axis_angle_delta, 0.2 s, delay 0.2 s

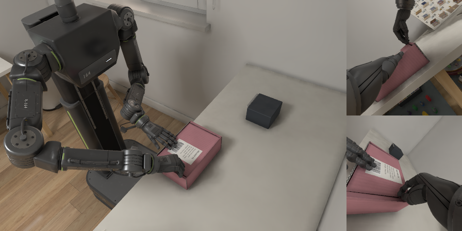R 573 -118 886, 14 20 -97, 54 80 25, 0, tips 12 45 101, 21 42 104, 2 43 104, -10 42 102, -23 44 92. L 426 -37 826, 42 -5 -91, -91 3 -42, 25, tips 47 -87 63, 22 -121 81, 4 -129 85, -15 -123 81, -33 -102 73. Base. Camera 920 -484 1665, -47 53 -71, 80 59 -9

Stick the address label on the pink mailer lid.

right position: -4.1 -3.2 5.9; rotation: -0.08 0.98 -0.18 0.3; gripper: 3.0; thumb: -0.3 -3.0 0.3; index: 0.0 2.0 0.1; middle: -0.1 1.8 0.2; ring: -0.1 1.5 0.0; little: 0.0 1.7 0.0
left position: 1.1 4.9 6.2; rotation: -0.17 0.96 0.22 1.1; gripper: 2.2; thumb: 0.0 0.0 0.0; index: 0.0 0.1 0.1; middle: 0.0 0.2 0.4; ring: 0.0 0.2 0.1; little: -0.2 0.0 0.0
base: 0.0 0.0 0.0
